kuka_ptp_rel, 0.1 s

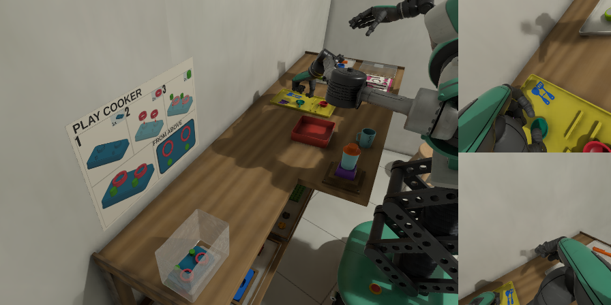R joints 7 59 54 143 67 -90 85, 430 -343 306, 60 48 -64, 69 -72 10, 96, tips 15 -12 123, 21 106 124, 4 106 125, -13 107 122, -28 104 102. L joints 103 -6 -97 67 63 -60 57, 573 -199 40, -1 -1 -100, -90 43 1, 10, tips 17 -30 106, 18 -65 108, 6 -44 74, -10 -40 66, -22 -39 60. Torso joints 166. Base. Camera 244 1021 650, 40 -70 -60, -87 -49 0

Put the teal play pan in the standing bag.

L: GRIP(14.3)
L: SET_thumb({thumb_x -1.1, thumb_y 5.1, thumb_z 0.0})
L: SET_index({index_x -0.3, index_y -3.7, index_z -0.8})
